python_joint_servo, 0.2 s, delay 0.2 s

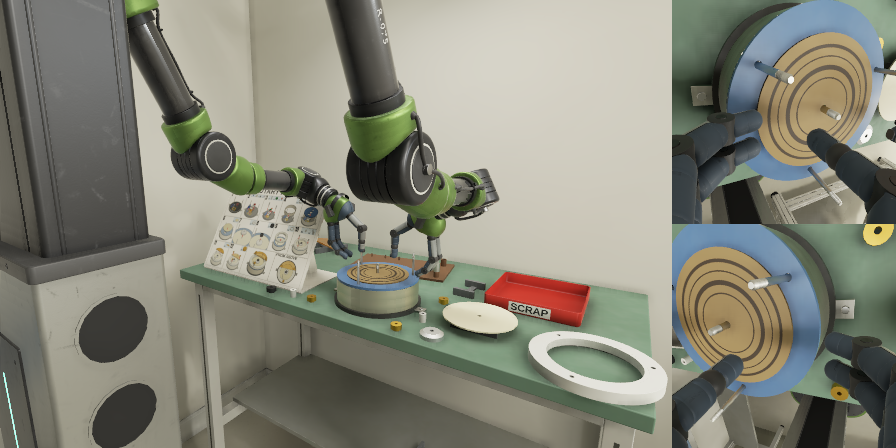R joints 3 17 68 62 -90 85, 569 -96 125, 0 38 -92, -1 -92 -38, 60, tips 0 -39 145, 12 38 147, -12 38 147. L joints 1 20 62 66 -88 82, 581 70 125, 0 -45 -89, -1 -89 45, 33, tips 0 26 145, 12 -24 146, -12 -25 146. Torso joints 826. Base. Camera -277 -501 409, 79 58 -20, 59 -81 -1
right.servo_j([0.054, 0.298, 1.193, 1.091, -1.570, 1.479])
right.gripper.move(0.060)
right.move_thumb(0.000, -0.039, 0.145)
right.move_index(0.012, 0.038, 0.147)
right.move_middle(-0.012, 0.038, 0.147)
left.servo_j([0.024, 0.352, 1.082, 1.160, -1.544, 1.429])
left.gripper.move(0.033)
left.move_thumb(0.000, 0.026, 0.145)
left.move_index(0.012, -0.024, 0.146)
left.move_middle(-0.012, -0.025, 0.146)
torso.move(0.826)
base.move(0.000, 0.000, 0.000)

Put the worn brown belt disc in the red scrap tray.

right.servo_j([0.045, 0.354, 1.079, 1.149, -1.556, 1.425])
right.gripper.move(0.061)
right.move_thumb(0.000, -0.040, 0.145)
left.servo_j([0.023, 0.352, 1.080, 1.161, -1.541, 1.428])
left.move_index(0.012, -0.025, 0.146)
